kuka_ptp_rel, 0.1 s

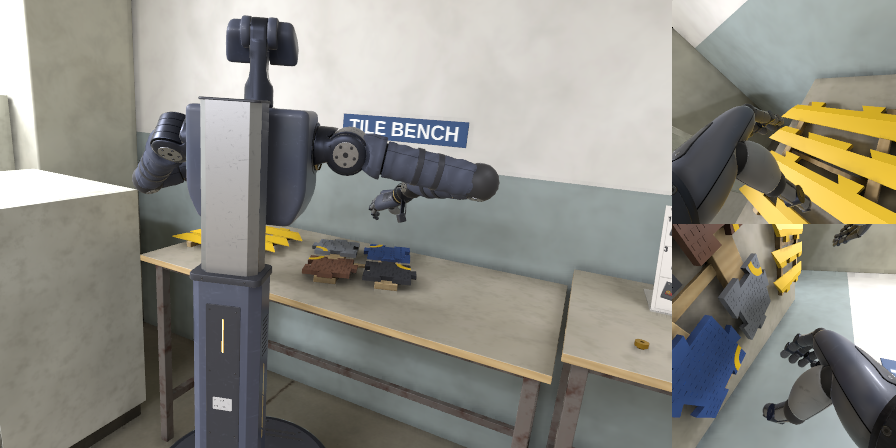R joints 7 82 -24 119 70 -21 -60, 518 -331 171, 74 -18 -65, 22 98 -2, 67, tips 14 6 125, 21 87 126, 4 88 125, -12 89 122, -28 91 109. L joints 51 41 -56 119 20 -102 83, 553 200 191, 18 0 -98, -86 -48 -15, 96, tips 15 12 123, 21 -106 124, 4 -106 125, -13 -107 122, -28 -104 102. Torso joints 689. Base. Camera -1070 -354 530, 96 12 -24, 14 -99 6

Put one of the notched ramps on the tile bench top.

R: PTP_REL {A1 0.10, A2 -0.14, A3 -0.01, A4 -0.04, A5 -0.01, A6 -0.16, A7 -0.05}
R: GRIP(66.8)
L: PTP_REL {A1 -0.01, A2 0.01, A3 0.01, A4 -0.07, A5 0.02, A6 0.07, A7 -0.02}
SET_base({forward -0.6, left 0.0, turn_left 1.13})
